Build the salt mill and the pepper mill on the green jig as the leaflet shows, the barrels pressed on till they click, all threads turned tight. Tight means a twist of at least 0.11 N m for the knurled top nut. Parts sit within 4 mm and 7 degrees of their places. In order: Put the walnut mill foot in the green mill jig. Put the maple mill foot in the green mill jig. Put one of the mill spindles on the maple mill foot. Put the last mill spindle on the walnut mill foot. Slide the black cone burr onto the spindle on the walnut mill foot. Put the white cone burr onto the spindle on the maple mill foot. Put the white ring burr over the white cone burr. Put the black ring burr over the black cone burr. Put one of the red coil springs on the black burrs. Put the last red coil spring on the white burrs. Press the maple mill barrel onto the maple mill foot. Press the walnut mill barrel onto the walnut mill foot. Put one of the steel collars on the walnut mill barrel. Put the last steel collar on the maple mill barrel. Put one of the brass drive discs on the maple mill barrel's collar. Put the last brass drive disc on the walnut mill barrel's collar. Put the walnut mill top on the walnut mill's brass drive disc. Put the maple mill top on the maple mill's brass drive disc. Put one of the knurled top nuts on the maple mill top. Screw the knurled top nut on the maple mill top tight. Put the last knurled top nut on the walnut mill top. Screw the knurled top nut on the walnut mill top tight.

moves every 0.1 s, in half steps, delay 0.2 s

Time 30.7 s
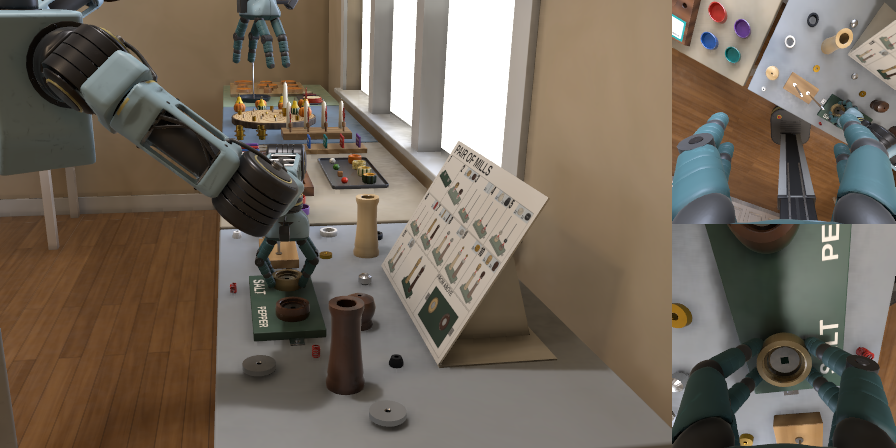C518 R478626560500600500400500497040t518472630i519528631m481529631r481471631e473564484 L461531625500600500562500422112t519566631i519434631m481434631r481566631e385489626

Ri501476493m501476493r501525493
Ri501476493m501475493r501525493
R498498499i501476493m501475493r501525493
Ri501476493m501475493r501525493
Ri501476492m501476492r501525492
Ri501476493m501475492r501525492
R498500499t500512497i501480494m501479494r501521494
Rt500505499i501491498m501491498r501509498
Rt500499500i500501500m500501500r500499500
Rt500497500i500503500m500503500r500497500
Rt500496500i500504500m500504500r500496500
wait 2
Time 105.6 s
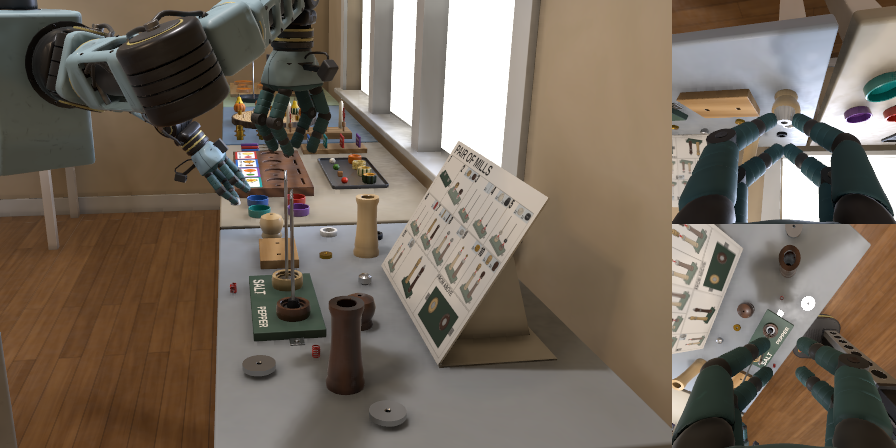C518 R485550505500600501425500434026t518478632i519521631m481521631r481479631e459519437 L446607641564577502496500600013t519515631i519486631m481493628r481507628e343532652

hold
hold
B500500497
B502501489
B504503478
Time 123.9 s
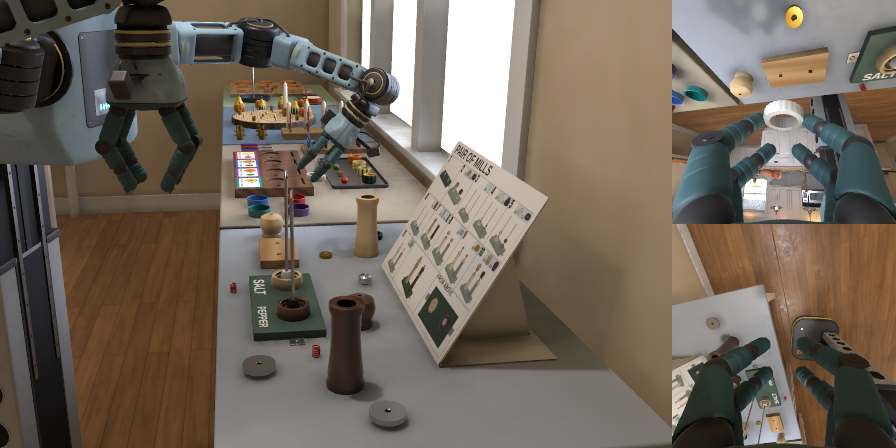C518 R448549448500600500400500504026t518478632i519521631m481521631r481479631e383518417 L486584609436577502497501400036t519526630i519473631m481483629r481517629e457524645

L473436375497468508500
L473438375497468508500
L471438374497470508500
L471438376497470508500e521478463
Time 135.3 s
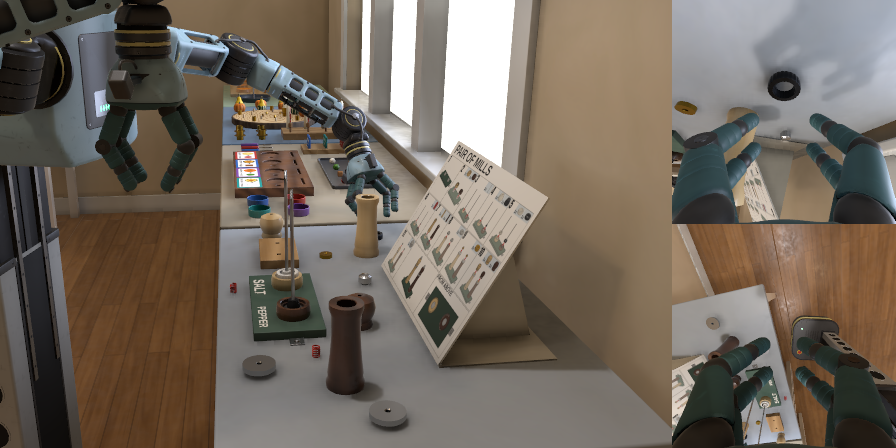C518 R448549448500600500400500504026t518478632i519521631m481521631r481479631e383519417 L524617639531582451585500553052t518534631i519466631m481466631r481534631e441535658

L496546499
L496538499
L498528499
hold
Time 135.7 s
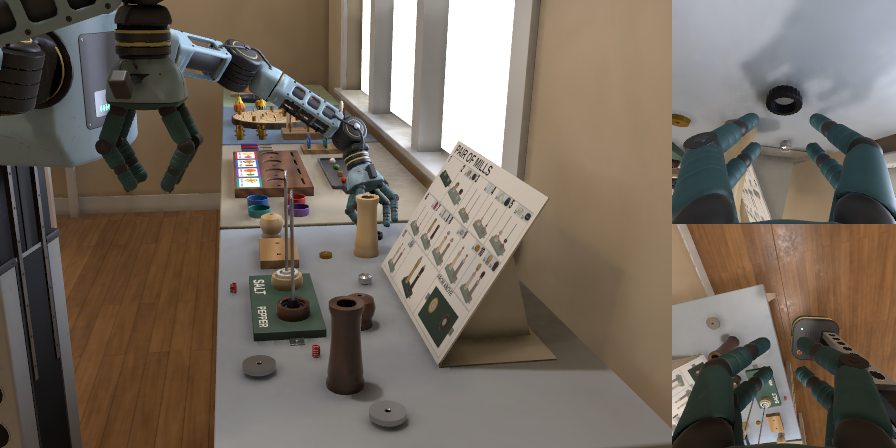C518 R448549448500600500400500504026t518478632i519521631m481521631r481479631e383519417 L524624639530582451585500553052t518534631i519466631m481466631r481534631e443539656

L497508501
hold
hold
hold
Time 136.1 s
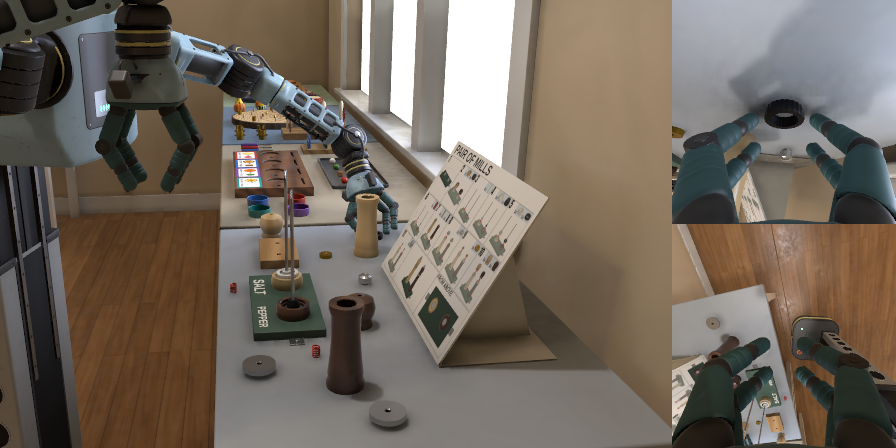C518 R448549448500600500400500504026t518478632i519521631m481521631r481479631e383519417 L524628639530582451585500553052t518534631i519466631m481466631r481534631e444541654

Lt500494500i500506500m500506500r500494500
Lt500488500i500512500m500512500r500488500
Lt500488500
L498498499t500497499i500506499m500506499r500494499
Lt500496499i500509498m500507498r500493498
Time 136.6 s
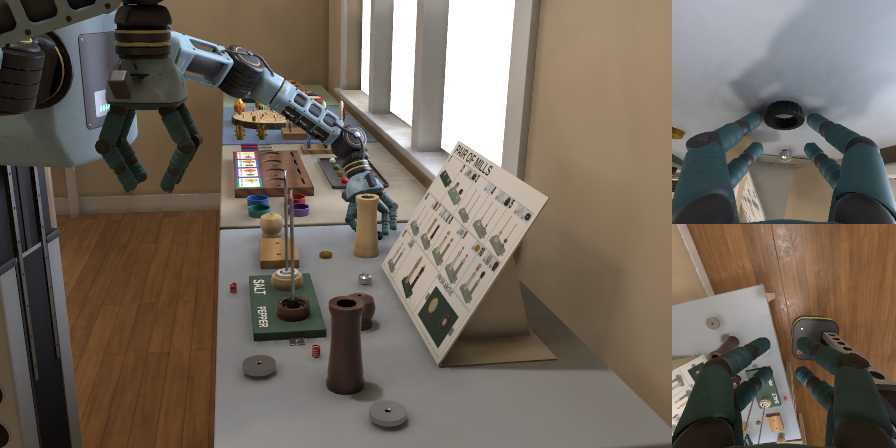C518 R448549448500600500400500504026t518478632i519521631m481521631r481479631e383519417 L524628639531582451585500553042t518529631i519471631m481470631r481529631e444541654

hold
Lt500494499r500495499
Lt500495499i500506499m500501500r500499500
Lr500501500
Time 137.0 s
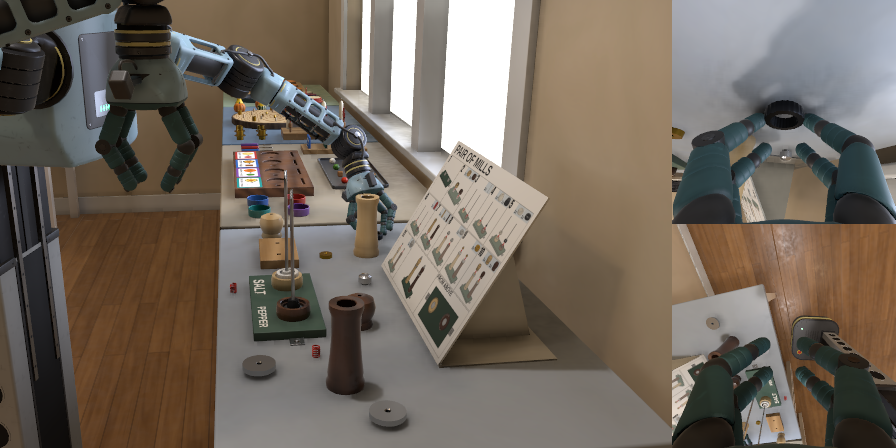C518 R448549448500600500400500504026t518478632i519521631m481521631r481479631e383519417 L524628639530582451585500553037t518527631i519474631m481479630r481520630e444541654

L498494499
L498488499m500499500
L498472499500502500500
L497452501500506500500
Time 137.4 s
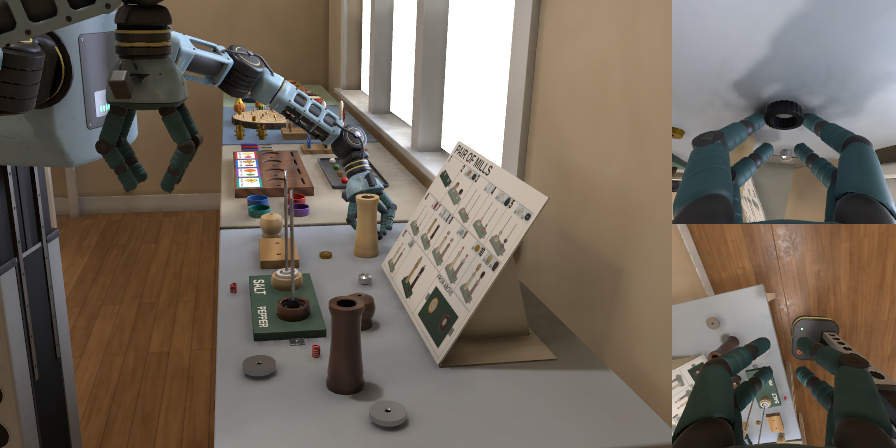C518 R448549448500600500400500504026t518478632i519521631m481521631r481479631e383519417 L524628639530582451585500553037t518526631i519473631m481480630r481520630e444541654

L497424501498512499500
L498398499496518499500
L498376499496524499500i500508498m500501500r500499500e490452518
L499366497496528499500t500495499i500509498m500502500r500498500e492448512
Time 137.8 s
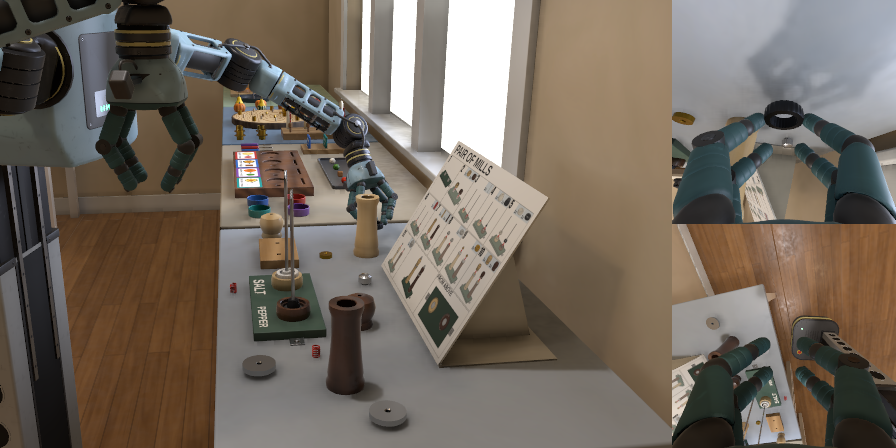C518 R448549448500600500400500504026t518478632i519521631m481521631r481479631e383519417 L524620639529582450587500550037t518526631i519473631m481480630r481520630e443537657

L494368487496532499500t500494499i500510498m500503500r500497500
L488380473494532498500t500493498i500511497m500504499r500496499
L477402444494534498500i500512497m500504499r500496499
L467424417494534498500
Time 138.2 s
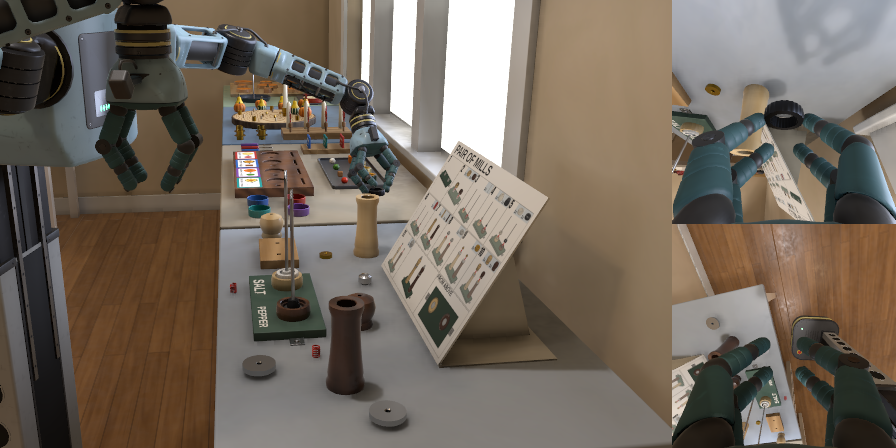C518 R448549448500600500400500504026t518478632i519521631m481521631r481479631e383518417 L524599638521581445593500536036t518526631i519474631m481482630r481518630e441529659

L458442395496534499500
L452454382496532501500t500493499
L451458373494532500500
L449462371494532500500
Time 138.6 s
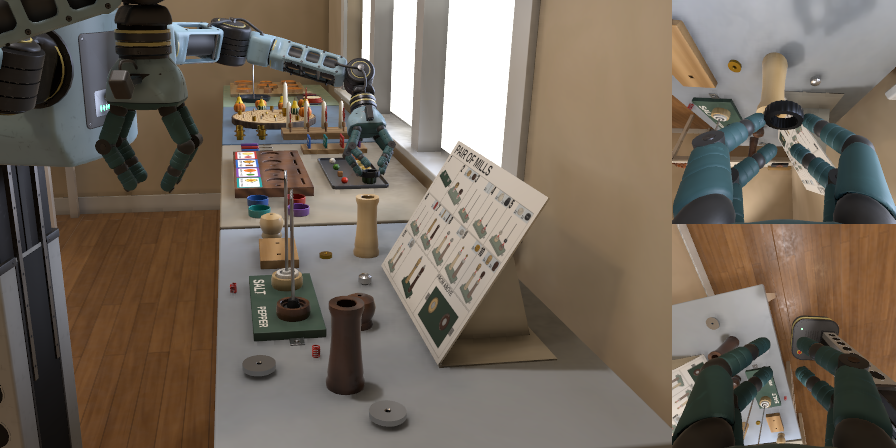C518 R448549448500600500400500504026t518478632i519521631m481521631r481479631e383518417 L518586622510579440599500517036t518526631i519474631m481485629r481515629e438525661

L450462369494534500500
L448462368494534500500e523486482
L448462368494534500500e531482479
L447464370496532501500
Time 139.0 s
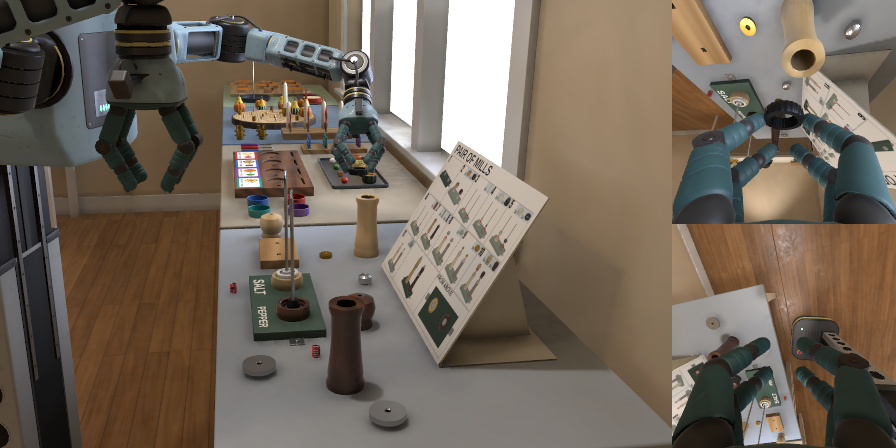C518 R448549448500600500400500504026t518478632i519521631m481521631r481479631e383518417 L511581604501577437600500501036t518526631i519474631m481485629r481515629e438524661

L447464370495532502500
L449464371495532502500
L449462371493534502500
L449462371493534502500
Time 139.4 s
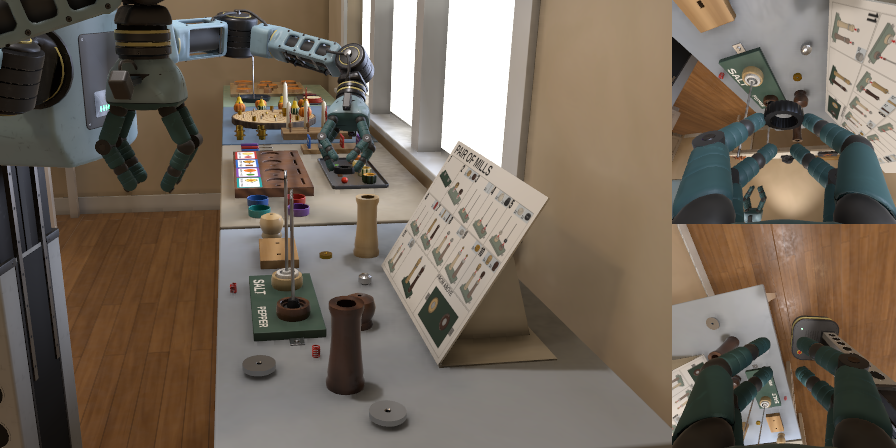C518 R448549448500600500400500504026t518478632i519521631m481521631r481479631e383519417 L503575583489576436599500483036t518526631i519474631m481485629r481515629e443521658

L449462371493532502500
L449464372495532502500
L449464372496532501500e558480425
L449464372496532501500
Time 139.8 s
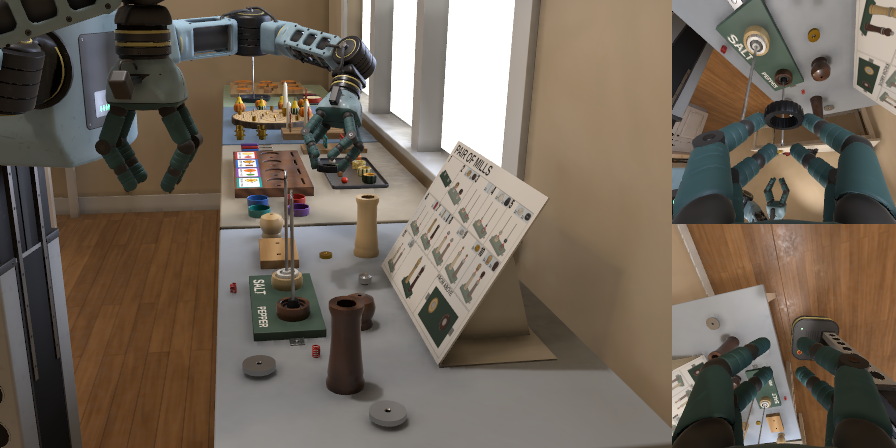C518 R448549448500600500400500504026t518478632i519521631m481521631r481479631e383519417 L495569562476574437594500465036t518526631i519474631m481485629r481515629e452520650

L449464372495530502500
L451466377495530502500
L456478394495526502500
L464492414496520501500
